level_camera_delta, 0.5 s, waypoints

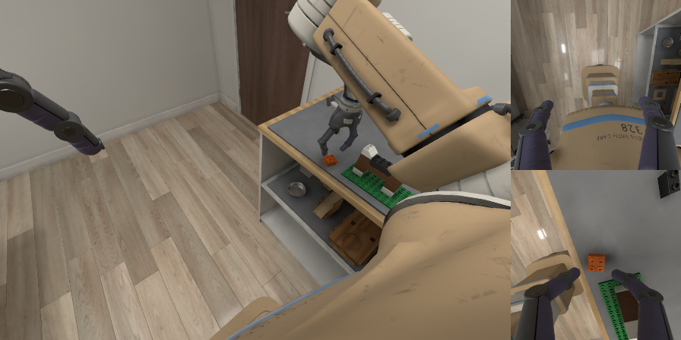R 244 442 482, 0 100 -1, 95 0 32, 47, tips 0 -32 146, 0 32 146. L -197 112 87, 0 100 0, 79 0 62, 126, tips 0 75 146, 0 -74 147. Base. Head -38 48. Camera 511, 0 74 67, 100 0 0

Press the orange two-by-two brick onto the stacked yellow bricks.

R501507501501500500501i500500500 L500500500
